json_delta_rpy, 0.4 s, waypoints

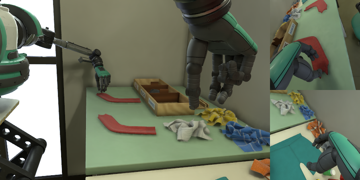R 503 -380 278, -1 1 -100, 89 45 0, 49, tips 15 15 125, 23 79 126, 6 79 126, -10 40 66, -22 39 59. L 395 575 36, 1 -5 -100, -40 92 -5, 33, tips 15 -23 124, 24 -71 125, 6 -71 125, -10 -40 66, -21 -39 60. Base. Camera 312 -685 377, 22 94 -26, 98 -21 4

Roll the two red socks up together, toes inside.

{"right": {"position": {"x": 0.0, "y": -0.2, "z": -0.1}, "thumb": {"thumb_x": 0.1, "thumb_y": -0.2, "thumb_z": 0.0}, "middle": {"middle_x": -0.1, "middle_y": -0.4, "middle_z": 0.0}, "ring": {"ring_x": -0.1, "ring_y": 0.1, "ring_z": -0.3}, "little": {"little_x": 0.4, "little_y": -0.6, "little_z": -0.8}}, "left": {"position": {"x": -1.4, "y": 5.0, "z": -20.9}, "rotation": {"roll": -0.4, "pitch": -0.2, "yaw": 0.0}, "grip": 0.48, "thumb": {"thumb_x": -0.1, "thumb_y": 7.3, "thumb_z": 0.0}, "index": {"index_x": 0.0, "index_y": -7.1, "index_z": 0.0}, "middle": {"middle_x": 0.0, "middle_y": -7.1, "middle_z": 0.0}, "ring": {"ring_x": 0.0, "ring_y": 0.0, "ring_z": -0.2}, "little": {"little_x": 0.2, "little_y": 0.0, "little_z": 0.0}}, "base": {"forward": 0.1, "left": 0.0, "turn_left": 0.0}}
